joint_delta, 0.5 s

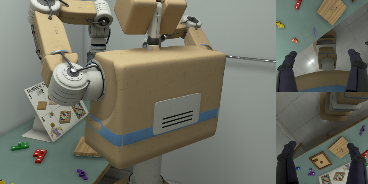R joints 117 34 -91 136 -83 24 104, 275 -210 298, 0 0 -100, 0 100 0, 126, tips 0 -74 146, 0 74 147. L joints 127 0 -88 103 -82 36 -74, 281 44 372, 0 0 -100, 0 -100 0, 126, tips 0 75 146, 0 -74 147. Torso joints 561. Base. Camera -674 592 723, 75 -59 -31, -60 -80 5

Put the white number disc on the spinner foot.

R499500499497499499496500 L500499498496500500497500 B527428556
